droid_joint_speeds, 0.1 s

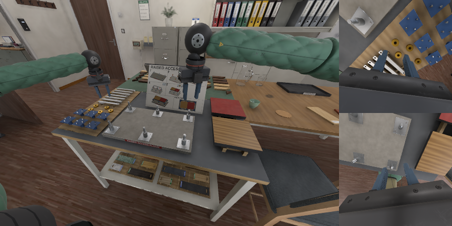R joints 105 29 -83 116 -72 96 -116, 597 24 218, 0 0 -100, 41 -91 0, 42. L joints 115 76 -108 105 97 -94 62, 687 556 117, 0 0 -100, -56 83 0, 42. Torso joints 522. Base. Camera 147 23 455, 78 17 -60, 21 -98 0

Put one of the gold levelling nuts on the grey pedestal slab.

[-0.16, 0.16, 0.03, 0.28, -0.10, -0.04, -0.56, 0.62, -0.11, 0.02, -0.02, 0.02, -0.06, 0.11, 0.00, 0.62, 0.003, 0.000, 0.000, 0.00]
